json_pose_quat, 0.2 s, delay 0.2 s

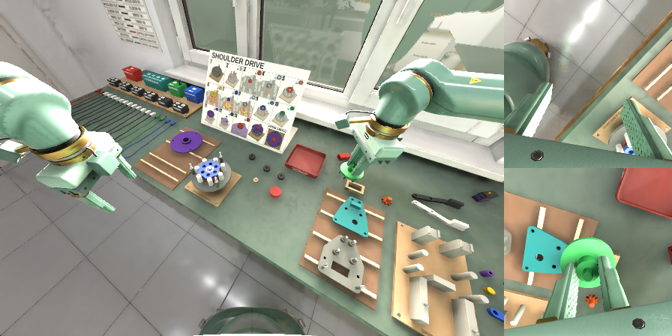R 499 -278 145, -1 -1 -100, 100 0 -1, 23. L 410 298 173, 0 0 -100, 100 -9 0, 77. Base. Head 0 51. Camera 212 0 496, 63 0 -78, 0 -100 0
{"right": {"position": [0.499, -0.278, 0.145], "rotation": [0.000, -0.709, -0.705, 0.004], "gripper": 0.023}, "left": {"position": [0.410, 0.298, 0.173], "rotation": [0.001, -0.738, -0.675, 0.000], "gripper": 0.077}, "base": [0.000, 0.000, 0.000], "head": [0.000, 0.891]}

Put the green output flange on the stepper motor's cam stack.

{"right": {"position": [0.471, -0.211, 0.156], "rotation": [0.002, -0.709, -0.705, 0.004], "gripper": 0.013}, "left": {"position": [0.410, 0.298, 0.172]}}
